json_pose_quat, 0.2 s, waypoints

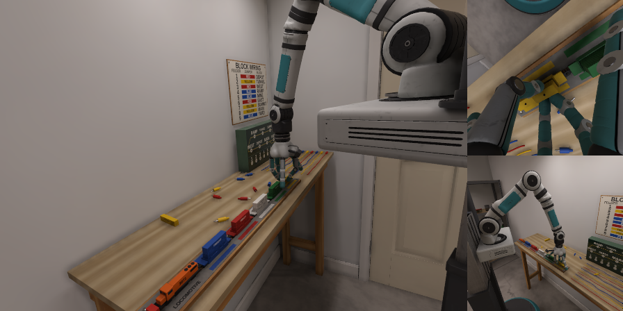R 497 -61 42, -1 0 -100, 94 35 -1, 14, tips 0 -17 147, 109 -36 133, 8 12 146, -9 11 147, -106 -34 135. Base. Camera -109 619 370, 78 -57 -24, -60 -79 -9
{"arm": {"position": [0.497, -0.061, 0.042], "rotation": [0.001, -0.571, -0.821, 0.003], "gripper": 0.014, "thumb": [0.000, -0.017, 0.147], "index": [0.109, -0.036, 0.133], "middle": [0.008, 0.012, 0.146], "ring": [-0.009, 0.011, 0.147], "little": [-0.106, -0.034, 0.135]}, "base": [0.000, 0.000, 0.000]}

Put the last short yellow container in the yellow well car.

{"arm": {"position": [0.497, -0.060, 0.038], "gripper": 0.010, "thumb": [0.000, -0.013, 0.145], "index": [0.109, -0.035, 0.133], "middle": [0.008, 0.009, 0.145], "ring": [-0.009, 0.009, 0.146], "little": [-0.106, -0.035, 0.134]}}
